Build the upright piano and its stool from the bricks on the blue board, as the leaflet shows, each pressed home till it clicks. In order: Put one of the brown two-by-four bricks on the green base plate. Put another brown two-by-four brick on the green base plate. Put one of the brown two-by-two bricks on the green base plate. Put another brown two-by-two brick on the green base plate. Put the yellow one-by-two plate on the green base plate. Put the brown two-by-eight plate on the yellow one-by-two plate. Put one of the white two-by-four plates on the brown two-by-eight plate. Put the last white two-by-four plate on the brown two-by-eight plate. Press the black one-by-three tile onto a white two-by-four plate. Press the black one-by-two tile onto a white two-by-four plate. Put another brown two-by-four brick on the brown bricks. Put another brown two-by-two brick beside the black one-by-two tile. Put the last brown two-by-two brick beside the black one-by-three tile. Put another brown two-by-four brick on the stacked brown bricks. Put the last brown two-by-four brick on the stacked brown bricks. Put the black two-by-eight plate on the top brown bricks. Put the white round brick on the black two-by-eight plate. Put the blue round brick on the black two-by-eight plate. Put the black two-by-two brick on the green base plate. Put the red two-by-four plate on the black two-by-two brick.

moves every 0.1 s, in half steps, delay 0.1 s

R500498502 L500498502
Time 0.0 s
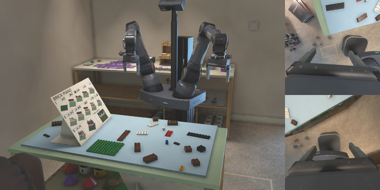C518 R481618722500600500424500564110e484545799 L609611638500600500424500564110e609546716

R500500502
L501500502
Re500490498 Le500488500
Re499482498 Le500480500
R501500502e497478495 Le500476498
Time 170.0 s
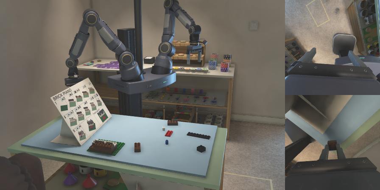C518 R387644692499600500412499453025e424519687 L595607746500600500423500436110e559505800

R502394568500490500500e573458514
R504396569500490500500e566464516
R501396570500488500500e560470517
R502398568500488498500
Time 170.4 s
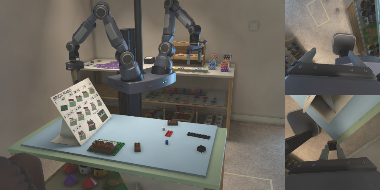C518 R388623705499600500415499447025e441509691 L595607745500600500423500436110e559505800

R504394561500490498500
R507400545502492500500
R516414512502492500500e560482523
R526434471500492498500
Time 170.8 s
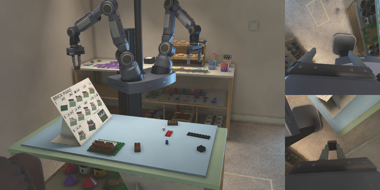C518 R389599718499600500420499440025e453505694 L595607746500600500423500436110e560505800

R531468425500490498500
R534494395500490500500
R535514383500490500500
R533520383500490500500
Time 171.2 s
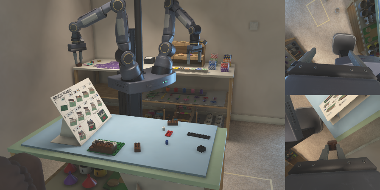C518 R396593701500600500424500435025e466501701 L595607746500600500423500436110e559505800

R534524381498490500500
R532524378498490500500
R534524379498490500500
R534524379498490500500
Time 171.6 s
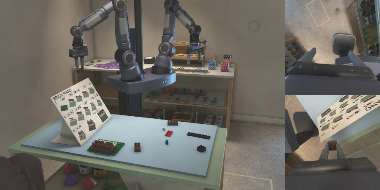C518 R403598675500600501430500429025e466501704 L595607746500600500423500436110e559505800

R531522384498490500500
R534524381498488500500
R533522383498490500500
R534522381500490500500
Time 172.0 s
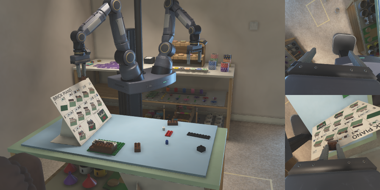C518 R409603653500600500435500424025e456503700 L595607745500600500423500436110e559505800

R531522384500490500500
R533524383498490500500
R534524381498490500500e446542435
R534522381498488501500e447550429
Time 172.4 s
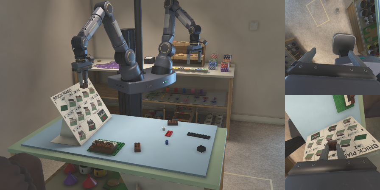C518 R417608627500600501441500419025e445509687 L595607745500600500423500436110e559505800

R531522384498490501500e459554424
R533522383498490500500
R533524383500490500500
R533530384500488500500
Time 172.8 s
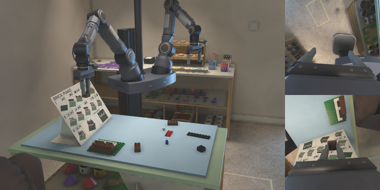C518 R425614597500600500448500414025e435521671 L595607745500600500423500436110e559505800

R531544392498490500500
R526560403498490501500
R522584419498490501500
R515600440498490501500
